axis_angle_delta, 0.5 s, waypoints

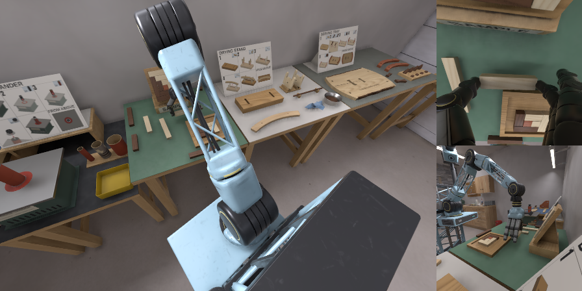R 766 -177 70, -1 -3 -100, -24 -97 3, 114, tips 0 -71 176, 30 102 173, 0 66 179, -30 107 171. Base. Camera -1 157 748, 48 -38 -79, -62 -78 0

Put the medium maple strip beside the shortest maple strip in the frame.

position: -10.5 -5.1 -0.1; rotation: 0.13 0.22 0.97 0.5; gripper: 9.9; thumb: 0.0 1.2 0.1; index: 0.0 -0.7 0.3; middle: 0.0 -1.9 0.0; ring: 0.0 -0.5 0.2
base: 0.0 0.0 0.0
